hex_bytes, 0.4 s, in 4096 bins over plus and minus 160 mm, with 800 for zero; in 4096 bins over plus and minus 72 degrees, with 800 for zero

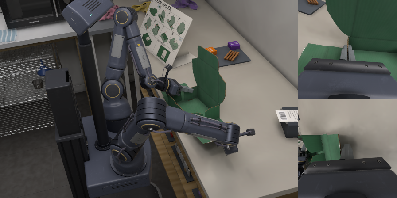R 242 1062 1076, 9 79 61, 26 58 -77, 0. L 131 1054 1445, 88 43 20, 31 -20 -93, 2. Base. Camera 1109, -4 60 80, 100 7 0

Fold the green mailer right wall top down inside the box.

8386147558047FF800A7D7F386D80D87B7F8905FDC800800800
